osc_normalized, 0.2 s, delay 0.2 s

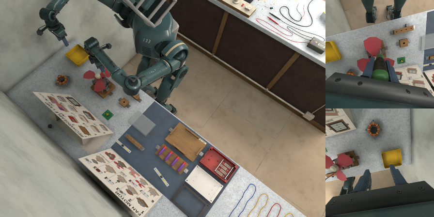R 472 -323 295, 1 0 -100, 18 -98 0, 56. L 386 -52 250, 0 0 -100, 27 96 0, 29. Base. Camera 599 780 1422, -25 -31 -92, -77 64 0

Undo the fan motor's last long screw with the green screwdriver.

[0.000, 0.000, 0.000, 0.000, 0.000, 0.000, -0.01, -0.001, -0.001, -0.007, -0.001, 0.001, 0.357, 0.98, 0.000, 0.000, 0.000]
